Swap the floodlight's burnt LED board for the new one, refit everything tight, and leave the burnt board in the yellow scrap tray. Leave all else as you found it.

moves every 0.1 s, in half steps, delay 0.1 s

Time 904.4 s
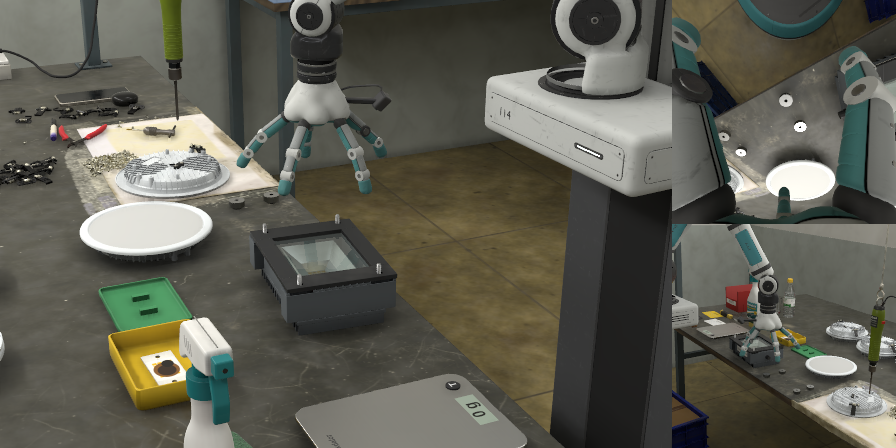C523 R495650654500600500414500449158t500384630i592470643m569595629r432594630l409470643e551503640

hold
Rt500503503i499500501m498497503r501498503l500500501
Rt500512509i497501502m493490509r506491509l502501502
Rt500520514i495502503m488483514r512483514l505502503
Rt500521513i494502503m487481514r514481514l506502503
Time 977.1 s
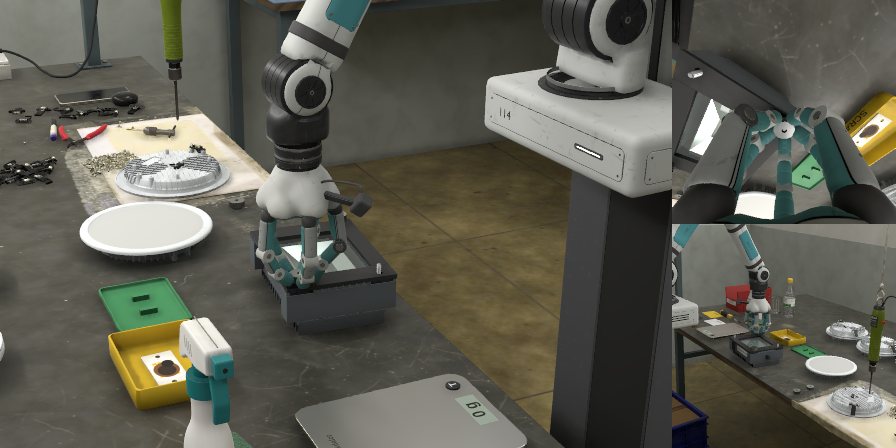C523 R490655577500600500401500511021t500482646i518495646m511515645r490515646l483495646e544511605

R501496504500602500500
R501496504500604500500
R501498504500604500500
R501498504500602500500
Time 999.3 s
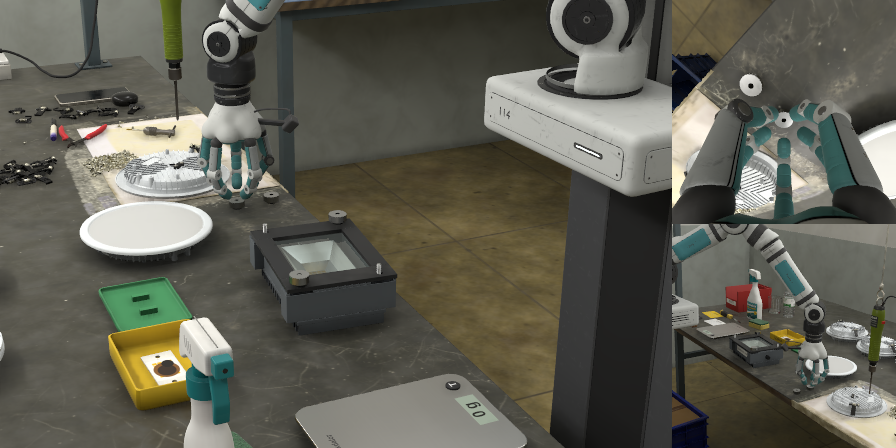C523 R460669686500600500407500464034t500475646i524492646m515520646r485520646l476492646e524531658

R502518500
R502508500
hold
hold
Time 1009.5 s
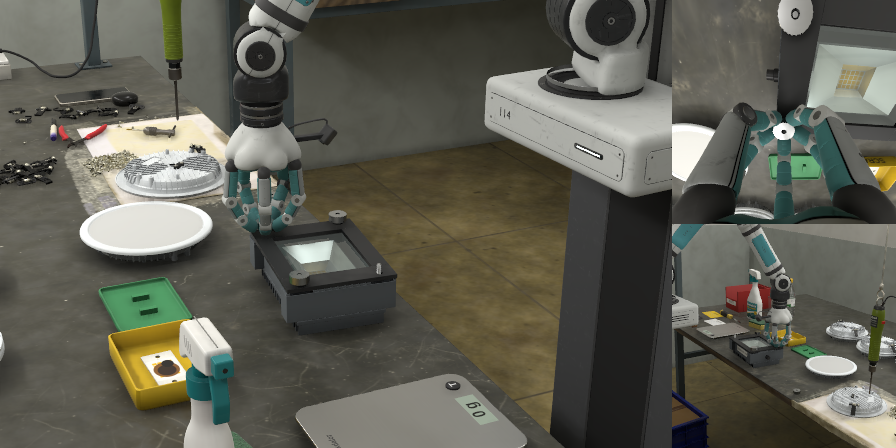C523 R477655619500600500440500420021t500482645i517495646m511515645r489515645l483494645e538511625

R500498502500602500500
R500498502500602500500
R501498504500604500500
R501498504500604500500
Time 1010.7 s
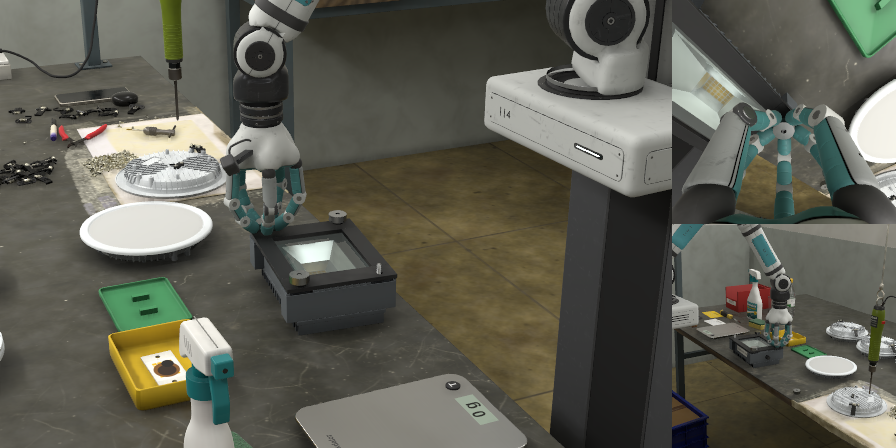C523 R476655619500600500487500599021t500481645i517494646m511514645r490515646l482494645e538511625

R502500501500604500500
R502498501500604500500
R502500501500604500500i490504495m491493495l512502494
R502500501500594500500
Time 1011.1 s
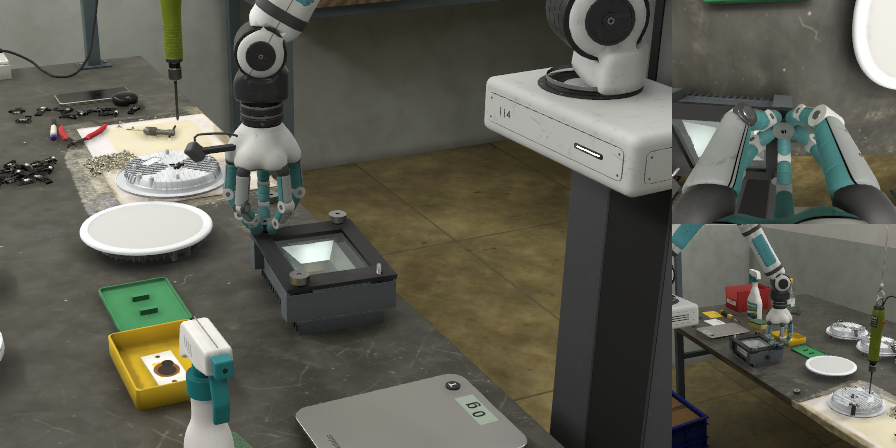C523 R476655619500600500553500585021t500481645i517494646m511514645r489515646l482495645e538511625

R502498501500556500500
hold
Rt500507496i492503496m493494495r505492495l509503495
Rt500506497i494502497m494496496r504494496l508502496
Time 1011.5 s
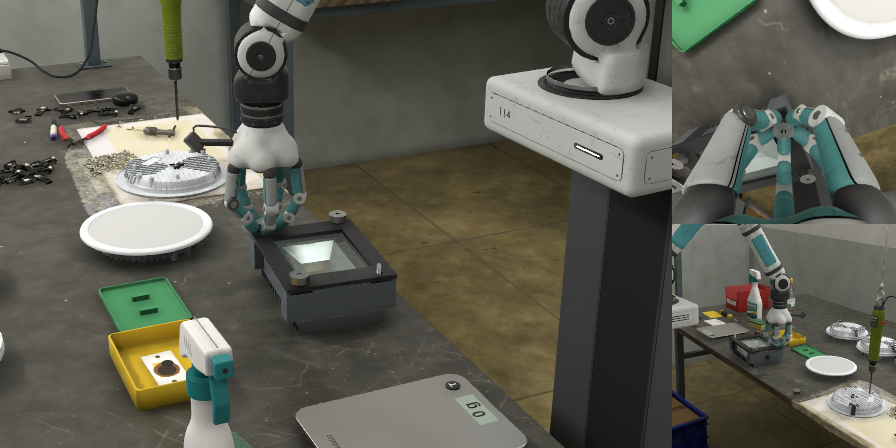C523 R476655619500600500584500554021t500481645i517494646m510515645r489515646l483493646e538511625

Rt500504498i496501498m496497498r503496498l505502498
Rt500501499i499500499m499499499r501499499l502501499
R502500501500496500500t500499500i500500499m501500500r500499500l500500499
R502500501500486500500i501500500r499500500l500500499
R500500502500470500500m500501500r499501500l499500500
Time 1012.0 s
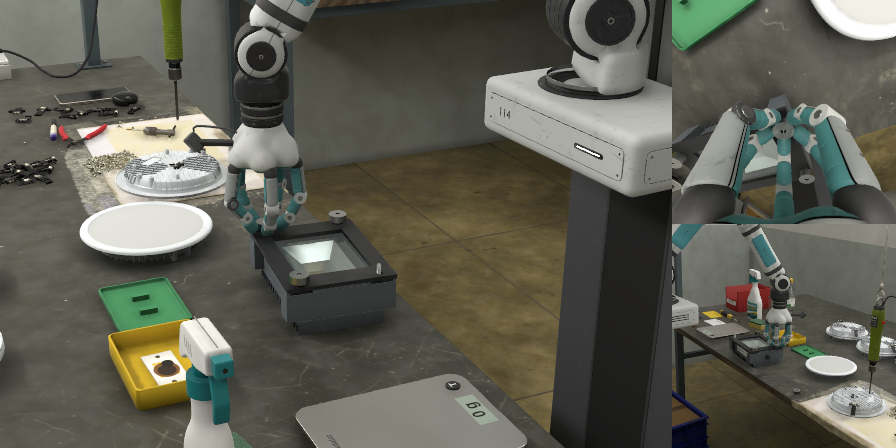C523 R477655619500600500583500556023t500480646i518494646m511515646r488516646l481493646e538511625

R500498502500438500500t500499500i501500500m500501500l499500500
R500498500500408500500t500497500i503499500m502503500r499503500l497500500
R502498500500398500500l497500500
R502498501500396500500i503499500r498502500
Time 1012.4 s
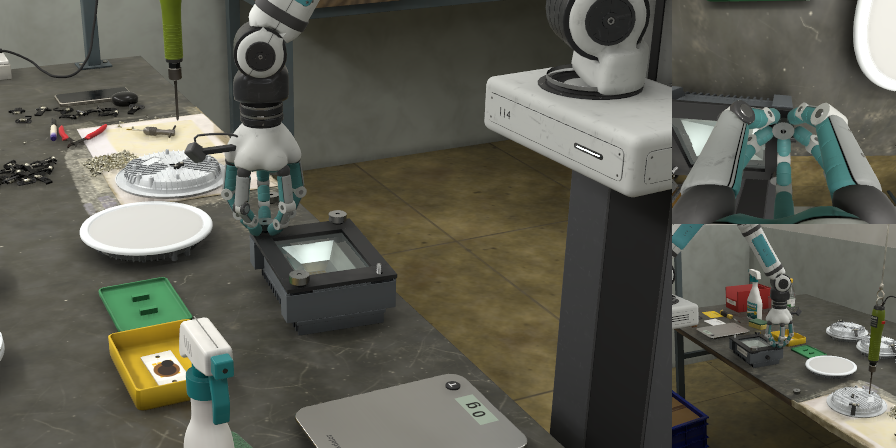C523 R476655619500600500543500590027t500478646i520494646m512517646r487517646l479493646e538511625

R500498502500396500500t500499500m502502500r498502500
R500498502500396500500t500499501i502499501m502502501l499500501
R502498500500396500500l499500501
R502498500500396500500
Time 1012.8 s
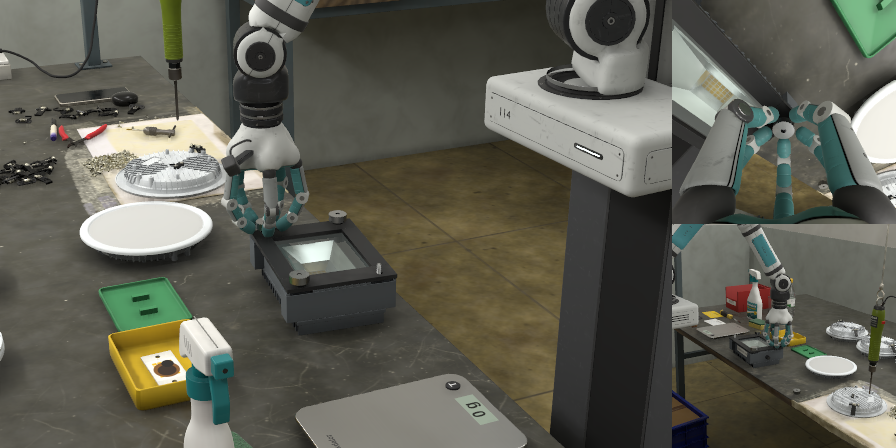C523 R476655619500600500466500594032t500476646i523493646m514519646r486520646l477492646e538511625

R500498502500396500500t500499500l499500500
R500498502500396500500
R502498501500396500500
R502498500500396500500
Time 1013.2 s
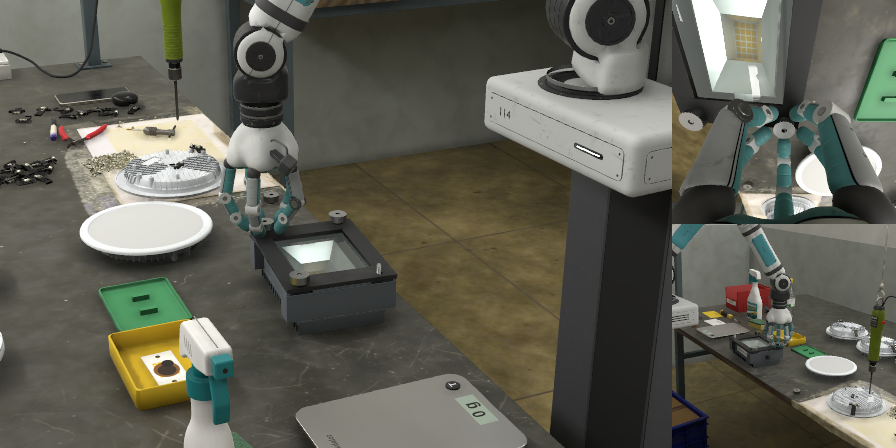C523 R476655619500600500414500551034t500475647i523493647m515520646r485520646l476492647e538511625

R500498500500396500500
R500498502500396500500
R502498501500396500500
R502498501500396500500
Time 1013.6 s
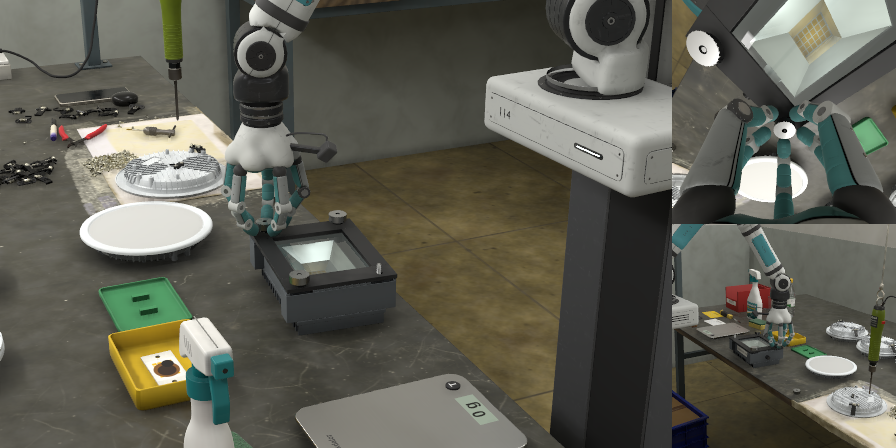C523 R476655619500600500406500465034t500475647i523493647m515520646r485520646l476492647e538511625

R502498501500396500500
R500498502500396500500
R500498500500396500500
R502498500500396500500
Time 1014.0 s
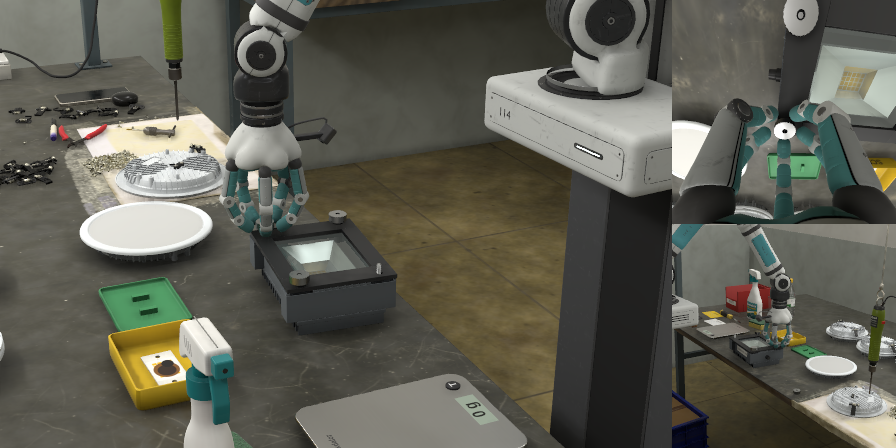C523 R476655619500600500459500409034t500475647i523493647m515520646r485520646l476492647e538511625

R502498501500396500500
R502498501500396500500
R500498502500396500500
R500498500500396500500
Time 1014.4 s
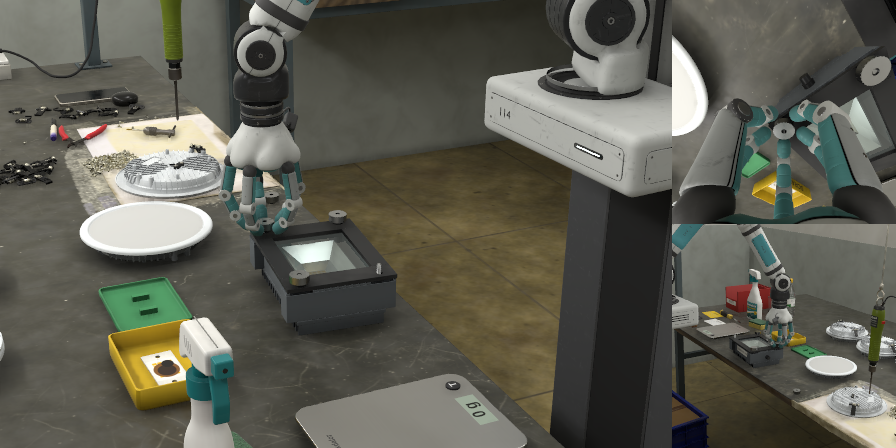C523 R477655619500600500527500404034t500475647i523493647m515520646r485520646l476492647e538511625

R502498501500396500500
R502498501500396500500
R502498501500398500500
R502498500500430500500
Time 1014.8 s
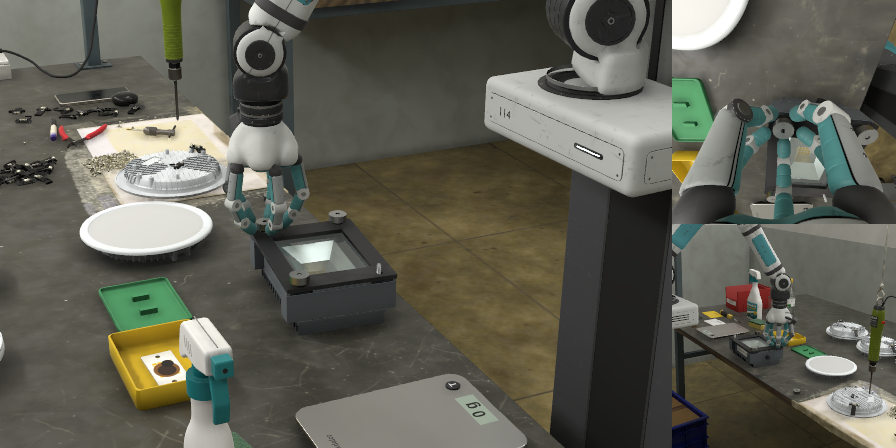C523 R476655619500600500592500460034t500475647i523493647m515520646r485520646l476492647e538511625

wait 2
R500498502
Rt500501500i499500500r500500501l501500500
Rt500505500i495501500m497497500r502497501l504501500
Rm497496500l505502500
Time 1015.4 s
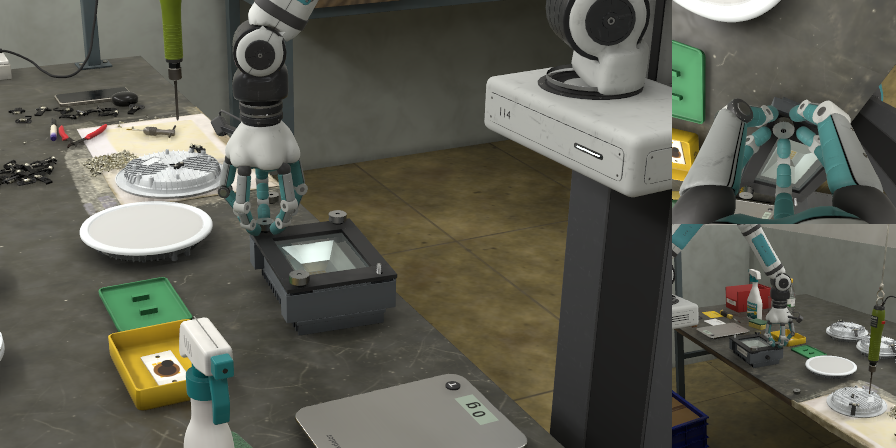C523 R476655619500600500598500480034t500475647i523493647m515520646r485520646l476492647e538511625

Rt500505500i495502500r503496500l505502500
R502498501500504500500t500505500i495502500m497496500r504495500l505502500
R502498501500518500500t500501500i498501499m499499500r502498499l502501499
R502498501500536500500t500503498i494502497m497496497r504495497l506502497
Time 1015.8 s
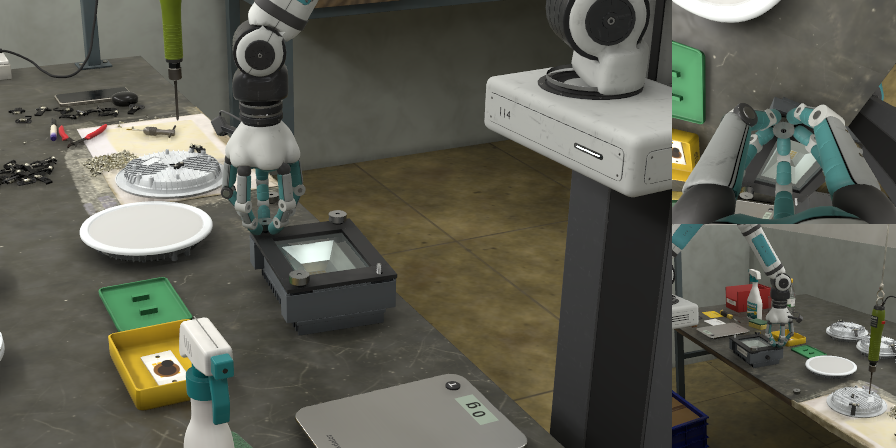C523 R476655619500600500598500479024t500481647i518494647m512516647r488516647l480494647e538511625

R502500501500564500500t500506496i491503494m494492495r505492494l510503494
R502500501500588500500
R500498502500600502500i491504495r505492495l511502495
R500498502500602502500t500507497i490505495m494492495r505490495l512502494
